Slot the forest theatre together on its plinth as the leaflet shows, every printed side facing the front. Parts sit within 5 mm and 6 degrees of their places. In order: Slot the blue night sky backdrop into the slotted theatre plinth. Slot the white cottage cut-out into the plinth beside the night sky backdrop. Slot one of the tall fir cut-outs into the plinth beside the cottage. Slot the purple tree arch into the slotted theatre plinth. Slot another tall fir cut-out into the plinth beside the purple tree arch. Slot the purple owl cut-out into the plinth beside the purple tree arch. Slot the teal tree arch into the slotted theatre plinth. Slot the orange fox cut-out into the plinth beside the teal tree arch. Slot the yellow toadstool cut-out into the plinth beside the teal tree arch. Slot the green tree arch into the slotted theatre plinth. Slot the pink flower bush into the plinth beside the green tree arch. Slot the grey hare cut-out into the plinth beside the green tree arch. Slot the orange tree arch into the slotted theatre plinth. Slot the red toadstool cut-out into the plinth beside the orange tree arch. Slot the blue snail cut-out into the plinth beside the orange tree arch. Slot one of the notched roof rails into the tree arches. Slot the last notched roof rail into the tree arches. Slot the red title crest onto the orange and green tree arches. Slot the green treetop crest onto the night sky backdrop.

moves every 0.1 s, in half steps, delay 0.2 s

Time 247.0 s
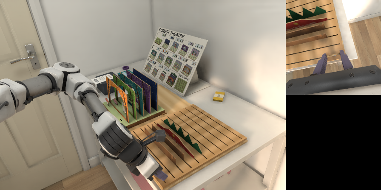C531 R504639363544586525550499413039e426578423

R467486564502500500500
R458490581504500503500e404462519
R453492590504500503500e391454515
R450492594506500503500e390454507
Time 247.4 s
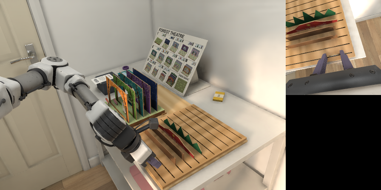C531 R499635374544586526550500413039e416573426

R448492596506500503500e391456497
R446492595506500503500e394454489
R444492595504500503500
R444492593504500503500
